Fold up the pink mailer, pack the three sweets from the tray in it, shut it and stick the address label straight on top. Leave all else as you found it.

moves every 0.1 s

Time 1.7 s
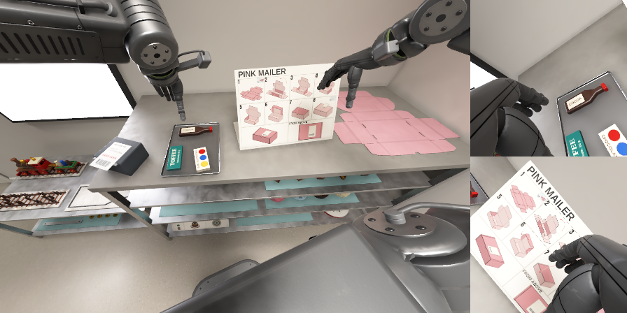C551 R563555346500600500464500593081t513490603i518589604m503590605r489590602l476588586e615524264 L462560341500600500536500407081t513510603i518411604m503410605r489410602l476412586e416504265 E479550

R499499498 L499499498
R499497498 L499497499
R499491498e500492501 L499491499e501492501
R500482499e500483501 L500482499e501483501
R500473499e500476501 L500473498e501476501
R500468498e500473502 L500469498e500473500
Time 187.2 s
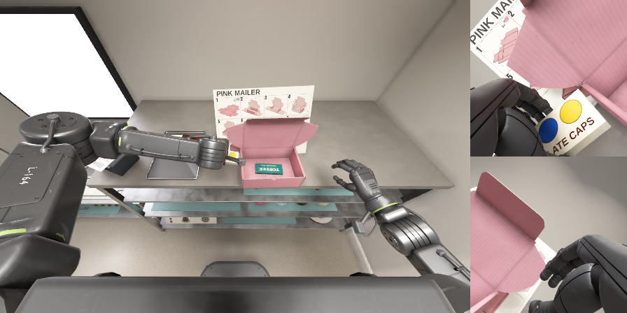C552 R578607316480564574484423562024t513521605i517558605m503558606r489558603l477560592e607589197 L490618341500599514493514401045t512491604i518433606m504433605r489432602l477437591e413559304 E500552

L556503503499497499500e570467524
L557503506e566474517
L556503506497501500500e562487511
L556504506496501500500e557502507
L557504507496502499500e554509504
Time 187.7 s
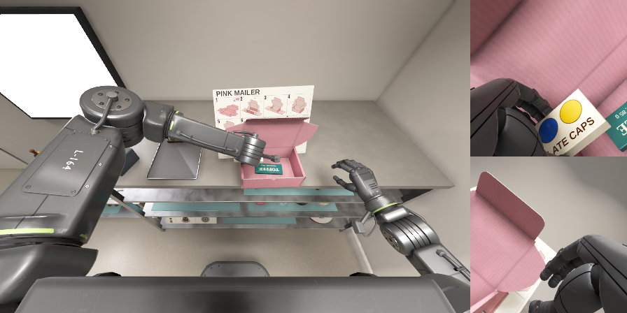C553 R578607315480564574484423562024t513521605i517558605m503558606r489558603l477560592e607590197 L514620343499599510494510401045t512491604i518433606m504433605r489432602l477437591e439551311 E500552

L557505507496502499500e552517500
L553509506497502499500e546530496
L547514505497501499500e538541493
L533523503e528546491
L519532502e518551489
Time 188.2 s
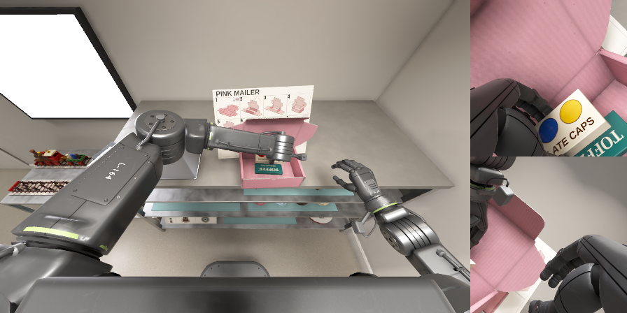C553 R578607315480564574484423562024t513521605i517558605m503558606r489558603l477560592e606589197 L534626346500600506493505400045t512491604i518433606m504433605r489432602l477437591e458563310 E500552

L508537500e509550488
L502538500e504547487
L498532500e501538488
L497525499e501528490
L498519499e501522491
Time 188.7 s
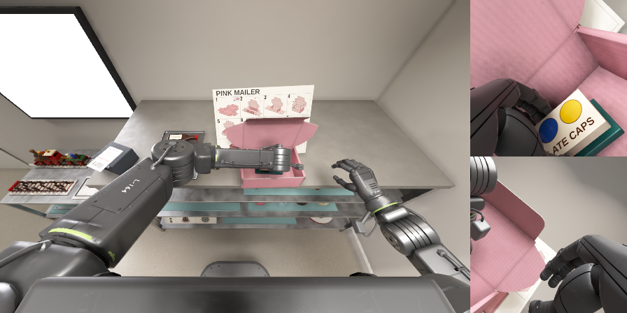C553 R578607315480564574484423562024t513521605i517558605m503558606r489558603l477560592e607589197 L536639346500600505493505400045t512491604i518433606m504433605r489432602l477437591e460580305 E500552

L498516499e502517493
L499511499e502511495
hold
hold
Lt501487499m499505499r501501500
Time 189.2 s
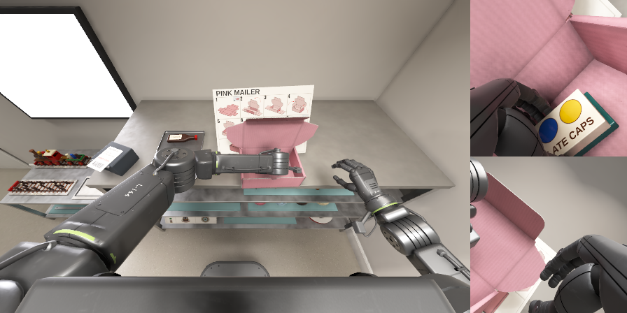C553 R578607315480564574484423562024t513521605i517558605m503558606r489558603l477560592e607589197 L536643346500600506493506400045t512491604i518433606m504433605r489432602l477437591e461584303 E500552

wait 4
L498499499
hold
hold
hold
Lt500490499i500505499m501504499
Lt500497500i500502500m500501500
Lt500501500i500499500m500499500r500499500l500499500
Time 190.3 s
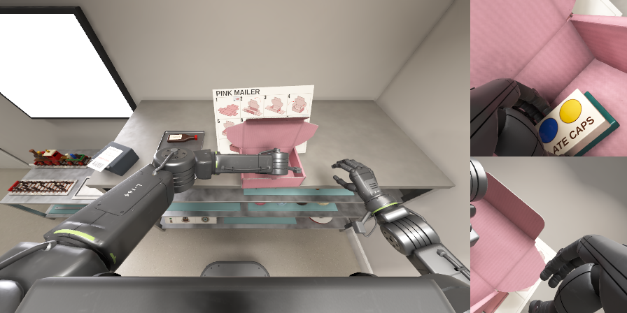C553 R578607315480564574484423562024t513521605i517558605m503558606r489558603l477560592e607589197 L535643346500600506493506400047t513492604i518432605m503433605r490432602l477437591e460584303 E500552

Lt500501500i500498500r500498500l500498500
Lt500501500i500498500m500498500r500497500l500497500
Lt500502500i500498500m500497500r500497500l500497500
Lt500505500i500495500m500494500r500495500l500493500
Lt500503500l500491500
hold
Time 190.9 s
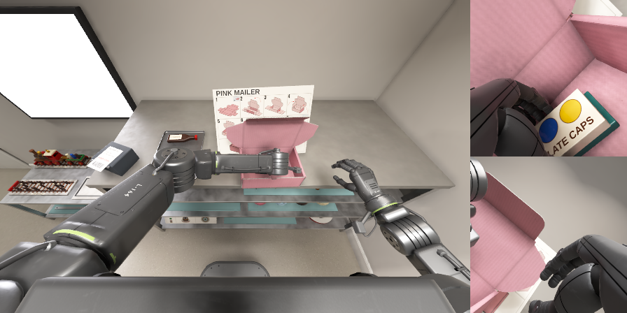C553 R578607315480564574484423562024t513521605i517558605m503558606r489558603l477560592e607589197 L535643346500600506493506400057t513496604i518427605m503426605r490427602l477429592e460584303 E500552

hold
L499497499
L499487499
L499474499
L498460499
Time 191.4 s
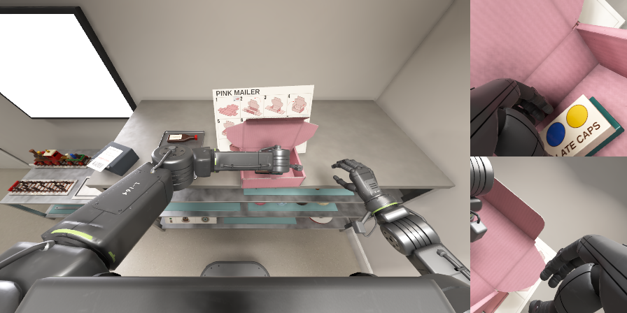C553 R578607315480564574484423562024t513521605i517558605m503558606r489558603l477560592e607589197 L535638346500600506493506400058t513496604i518426605m503425605r490426602l477425591e460583304 E500552

L495451498500501499500t500502500i500497500m500498500r500497500l500498500e489473512
L481451497500503495500t500504500i500495500m500496500r500495500l500497499e469469515
L464459496501505491500l500496499e447474513
L447472495502506487500l500497499e425487505
L436483493503508484500e412497494
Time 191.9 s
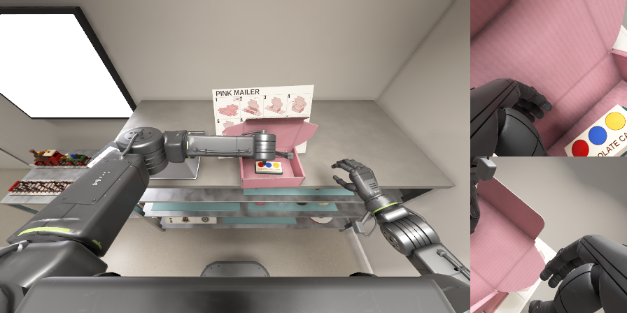C553 R578607315480564574484423562024t513521605i517558605m503558606r489558603l477560592e607589197 L524621345511599507488509401066t513500604i518421605m503422605r490421602l477421590e444573309 E500552

L431490493503509483500e406501483
L429493492503509482500
L429495491502509482500
L430495492502509483500
L433497497502507486500e427493453
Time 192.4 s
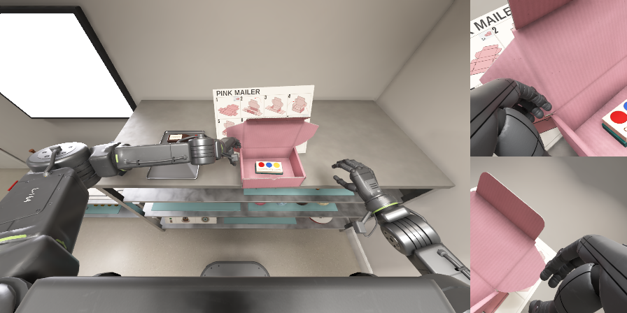C553 R578607315480564574484423562024t513521605i517558605m503558606r489558603l477560592e607589197 L497618343537593508479517404066t513500604i518421605m503422605r490421602l477421590e406574297 E500552

L437498504502505490500e443488458
L445502513501502495500e462486470
L452504522499499500500e478485483
L459506528499496505500e490486494
L462506531498495507500
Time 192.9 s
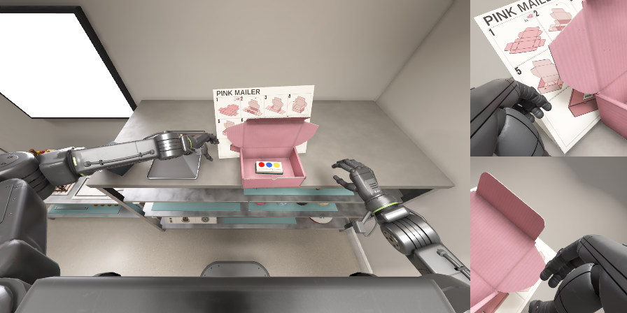C552 R578607316480564574484423562024t513521605i517558605m503558606r489558603l477560592e607589197 L475619350540591508479518404066t513500604i518421605m503422605r490421602l477421590e390569286 E500552

L464506532498494508500
L464506532498494509500
L464506532499494509500
L464506532499494509500
L464506532499494509500
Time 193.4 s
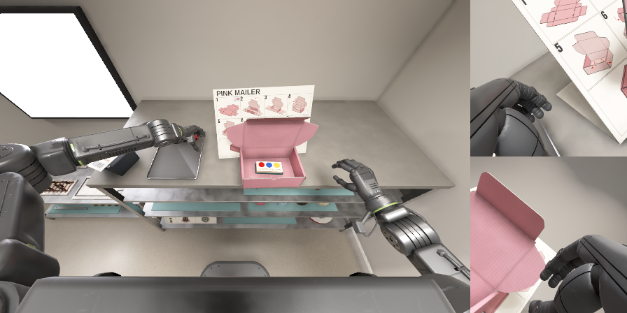C553 R578607315480564574484423562024t513521605i517558605m503558606r489558603l477560592e607589197 L462622363529595508484513402066t513500604i518421605m503422605r490421602l477421590e391565287 E500552

L464507532498494509500
L465506533498494509500
L464506533498494509500e512494512
L465506533499494509500e515494515
L464506532499494509500
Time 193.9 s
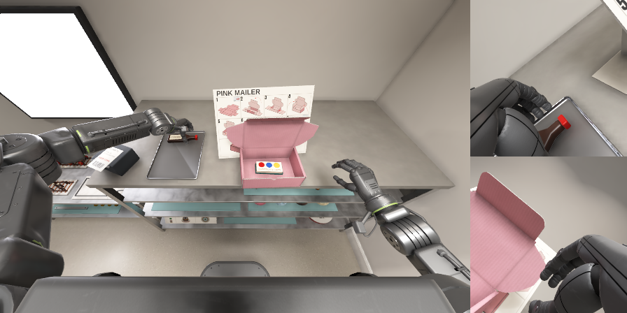C553 R578607315480564574484423562024t513521605i517558605m503558606r489558603l477560592e607589197 L445626378515599507492508401066t513500604i518421605m503422605r490421602l477421590e395562292 E500552

L465506532499494509500
L465506532499494509500
L464507532499494509500
L466507531499494508500
L476504522499496506500
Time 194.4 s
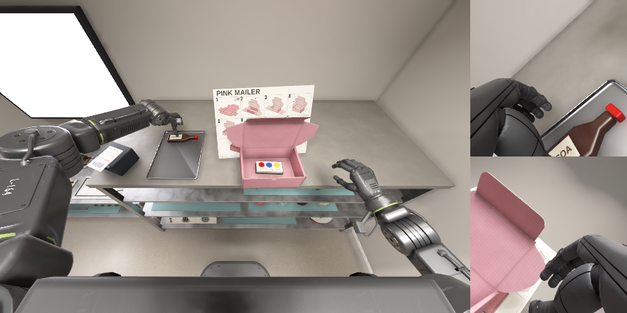C553 R578607315480564574484423562024t513521605i517558605m503558606r489558603l477560592e607589197 L430629392502600505499505400066t513500604i518421605m503422605r490421602l477421590e403563298 E500552

hold
hold
hold
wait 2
L500500499
hold
